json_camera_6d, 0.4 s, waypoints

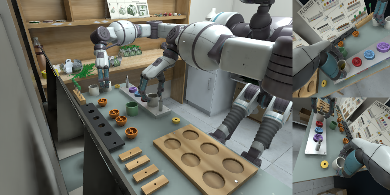R -217 -81 976, 2 89 45, 5 45 -89, 45, tips 21 24 153, 34 90 155, 9 89 155. L 27 -9 780, 2 89 45, 84 -26 48, 42, tips 22 -25 153, 34 -87 155, 9 -87 154. Camera 408, -2 -89 -45
{"right": {"position": [-0.217, -0.081, 0.976], "rotation": [0.998, -0.040, 0.040, 0.053, 0.446, -0.894], "gripper": 0.045, "thumb": [0.021, 0.024, 0.153], "index": [0.034, 0.090, 0.155], "middle": [0.009, 0.089, 0.155]}, "left": {"position": [0.027, -0.009, 0.780], "rotation": [-0.542, -0.366, 0.756, 0.840, -0.257, 0.478], "gripper": 0.042, "thumb": [0.022, -0.025, 0.153], "index": [0.034, -0.087, 0.155], "middle": [0.009, -0.087, 0.154]}}

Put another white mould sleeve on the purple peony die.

{"right": {"position": [-0.217, -0.081, 0.976], "rotation": [0.998, -0.040, 0.040, 0.053, 0.446, -0.894], "gripper": 0.028, "thumb": [0.022, 0.031, 0.152], "index": [0.034, 0.087, 0.154], "middle": [0.009, 0.085, 0.154]}, "left": {"position": [0.027, -0.006, 0.782], "rotation": [-0.542, -0.366, 0.756, 0.840, -0.256, 0.478], "gripper": 0.027, "thumb": [0.023, -0.035, 0.152], "index": [0.033, -0.082, 0.154], "middle": [0.009, -0.083, 0.153]}}
